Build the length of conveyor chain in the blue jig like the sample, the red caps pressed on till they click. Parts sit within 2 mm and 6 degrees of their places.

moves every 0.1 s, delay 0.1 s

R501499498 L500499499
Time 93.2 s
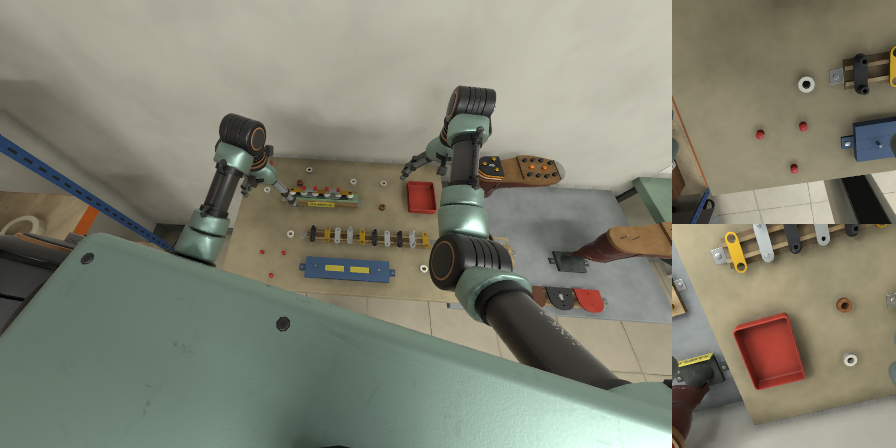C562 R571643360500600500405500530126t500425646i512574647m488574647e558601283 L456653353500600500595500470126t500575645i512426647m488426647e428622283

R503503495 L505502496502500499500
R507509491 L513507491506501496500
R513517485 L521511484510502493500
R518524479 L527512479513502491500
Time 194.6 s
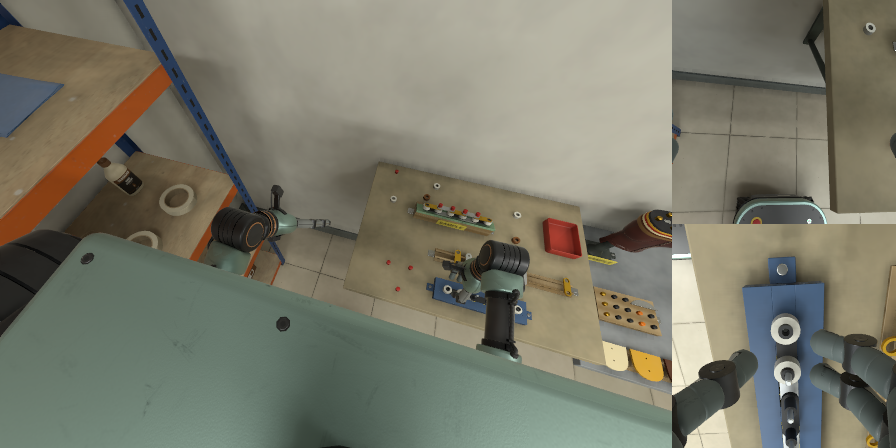C562 R591680295501600500530499595031t500475645i512524647m488524647e568628218 L479648333535578552593480468126t500575645i512426647m488426647e433622230

R500483500
hold
hold
hold
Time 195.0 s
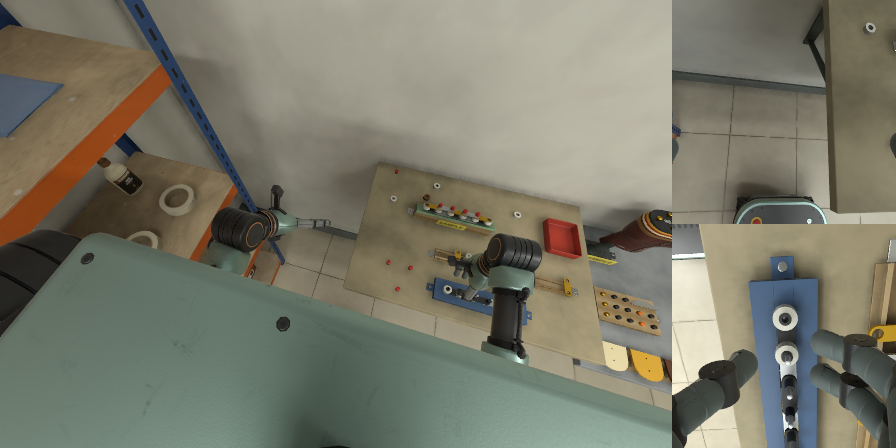C562 R591676295501600500530500595031t500475645i512524647m488524647e569628219 L479648333534578552593480468126t500575645i512426647m488426647e433622230

B500500501
B503497509
B509490523
R500499499 B516483540
B522477553
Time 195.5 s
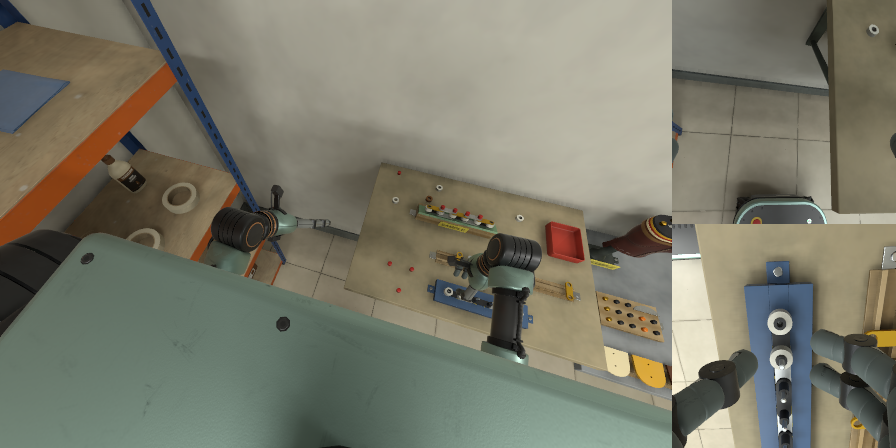C562 R592676295501600500530499595031t500475645i512524647m488524647e571628220 L480648333535578552593480468126t500575645i512426647m488426647e434622231

B527473565
B529471571
B530470575
B529471573
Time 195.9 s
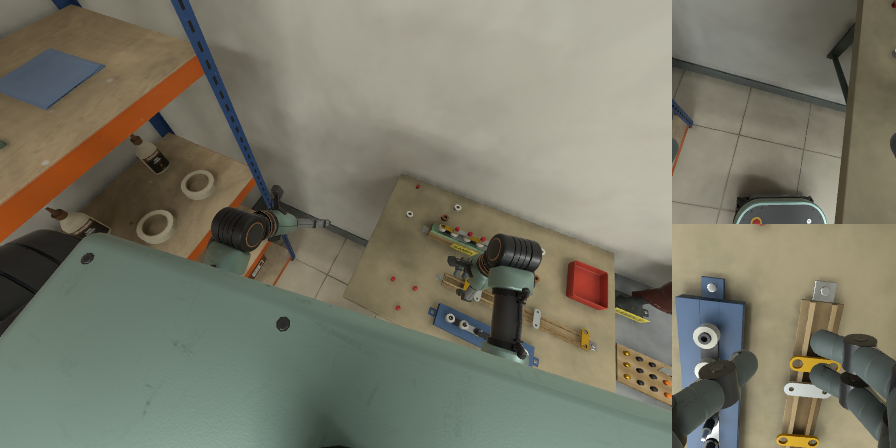C562 R591676295500600500530500595031t500475645i512524647m488524647e571628222 L479648333534578552593480468126t500575645i512426647m488426647e434622230

B526474565
B522478556
B516483542
B509491524
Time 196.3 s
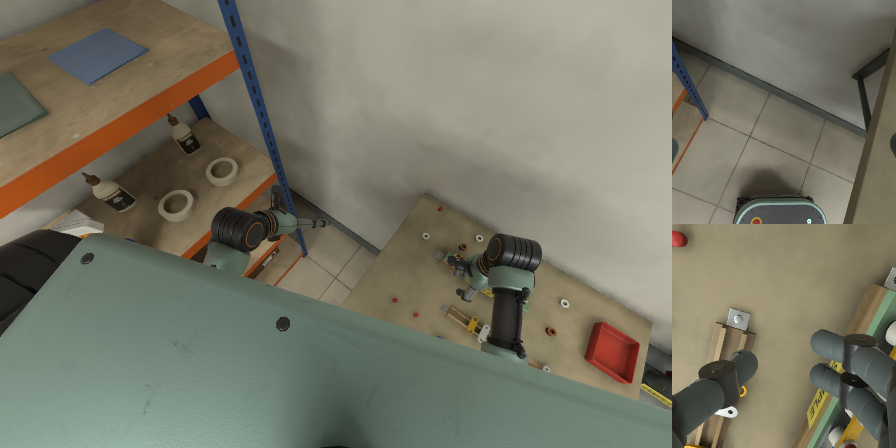C562 R591676294500600500530500595031t500475645i512524647m488524647e569628220 L479648333534578552593480468126t500575645i512426647m488426647e432622229

hold
hold
hold
hold
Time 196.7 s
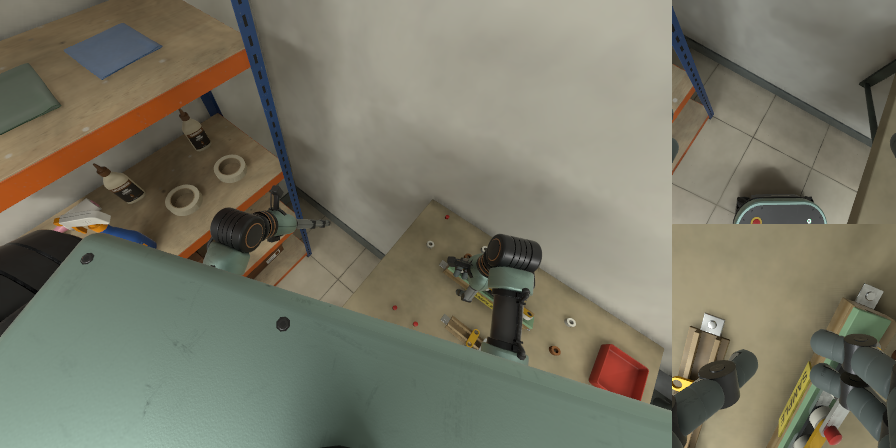C562 R591676294500600500530500595031t500475645i512524647m488524647e568628218 L479648332534578552593480468126t500575645i512426647m488426647e432622229

hold
hold
hold
hold
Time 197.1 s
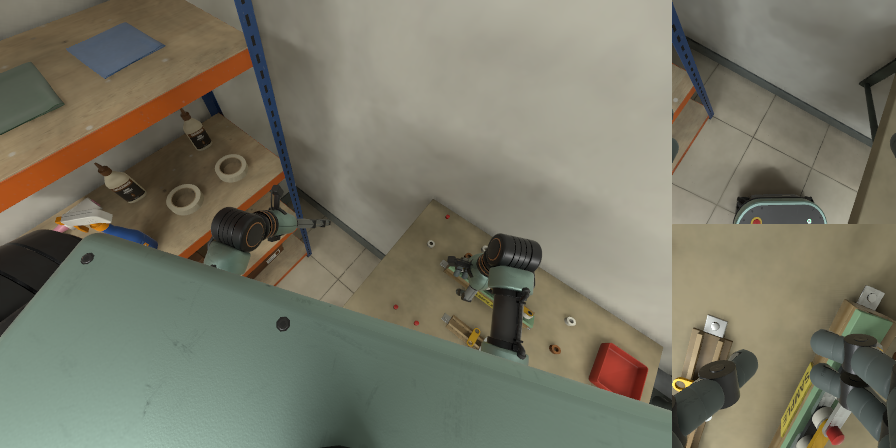C562 R591676295501600500530500595031t500475645i512524647m488524647e569628219 L479648333534578552593480468126t500575645i512426647m488426647e432622230

hold
R498498509500503500500t500499500i500501500m500502500
R497497521500506500500
R496498536500510500500t500499500
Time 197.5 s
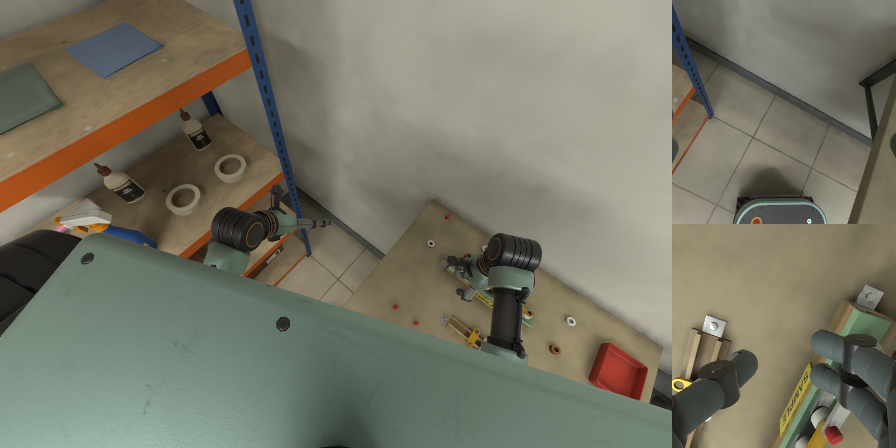C562 R591676296501600500531500595032t500475645i512524647m488524647e569628221 L479648333535578552593480468126t500575645i512426647m488426647e433622230

R495500545500512500500
R494502550500514500500
R493506552501515500500
R494512549501515500500
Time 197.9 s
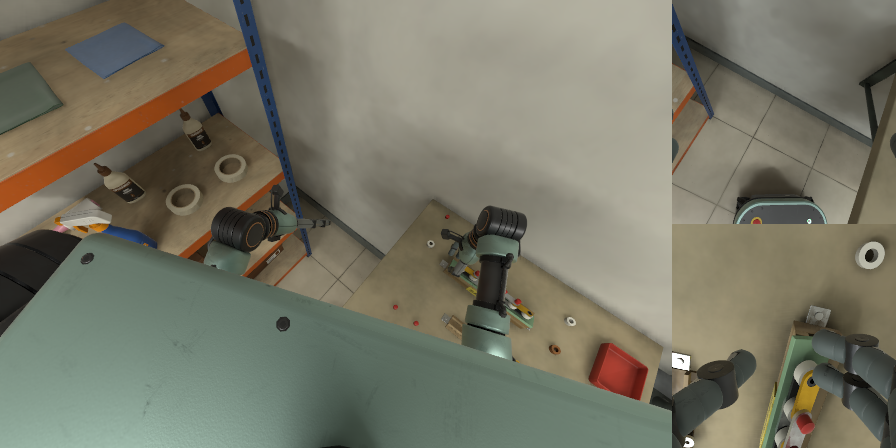C562 R589677316500600499549500587034t500474645i512525647m488525647e565626243 L479648333534578552593480469126t500575645i512426647m488426647e433622230

R495518545501514500500
R496523536501512500500
R497525527501510500500
R498526514501506500500
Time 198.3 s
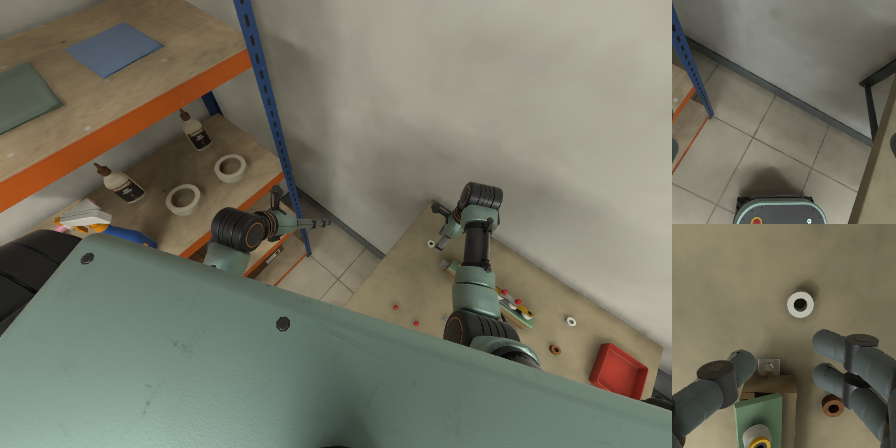C562 R588684332500600500563500578034t500474645i512525647m488525647e566621256 L479648333534578552593480469126t500575645i512426647m488426647e433622230

R499525504
R500522498
R500516498
R500509499
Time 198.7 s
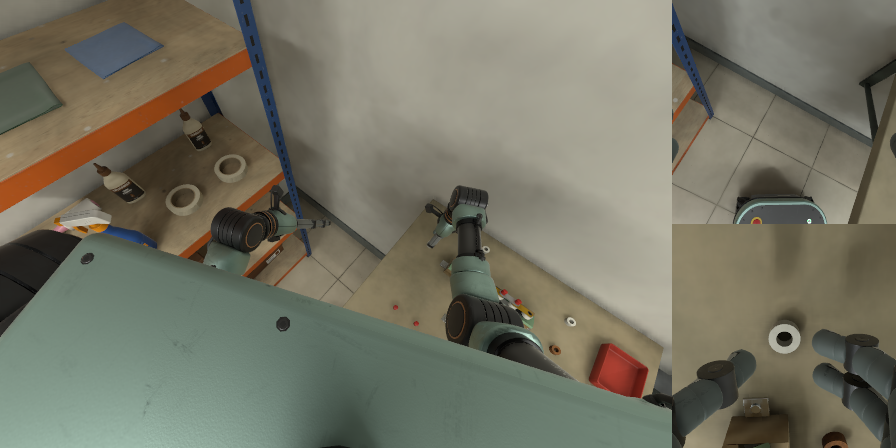C562 R587695336500600500567500574034t500474645i512525647m488525647e567618261 L479648333535578552593480468126t500575645i512426647m488426647e433622230

hold
hold
hold
R500506498500501500500
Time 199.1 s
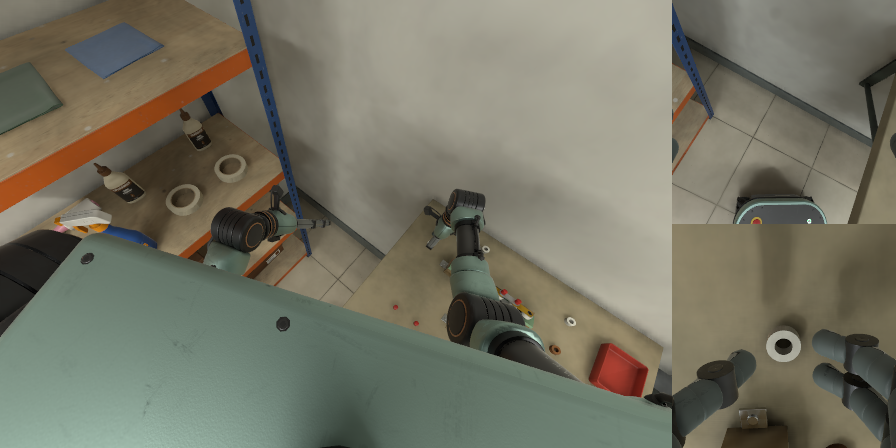C562 R587696336500600500567500574034t500474645i512525647m488525647e567618261 L479648333535578552593480468126t500575645i512426647m488426647e433622230

R499514497
R499516497
R500512499
R500506500
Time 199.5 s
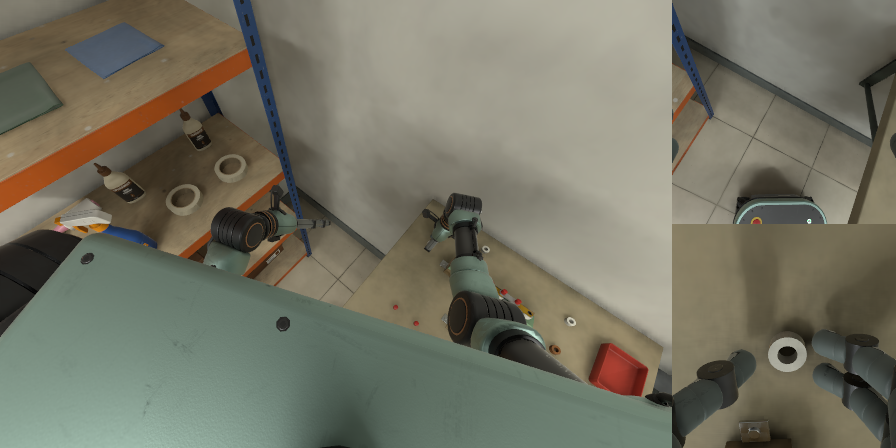C562 R587702336500600500568500574034t500474645i512525647m488525647e568617263 L479648333535578552593480468126t500575645i512426647m488426647e433622230

hold
hold
Rt500504500i500495500m500495500
Rt500505500
